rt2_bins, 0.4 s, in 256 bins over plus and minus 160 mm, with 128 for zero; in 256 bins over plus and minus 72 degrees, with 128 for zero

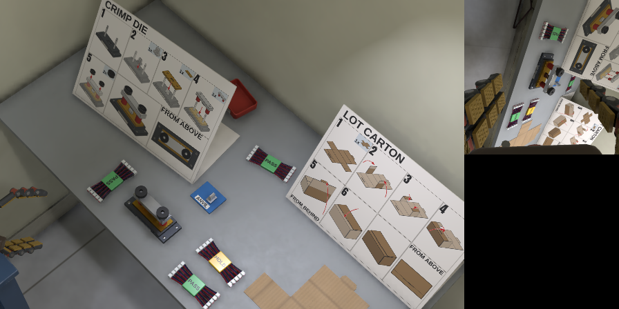R 449 126 969, 60 -45 -66, 75 3 67, 102. Base. Camera -167 -394 2489, 51 9 -86, 27 -96 6

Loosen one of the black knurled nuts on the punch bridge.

0 150 108 123 165 124 91 100 128 128 128
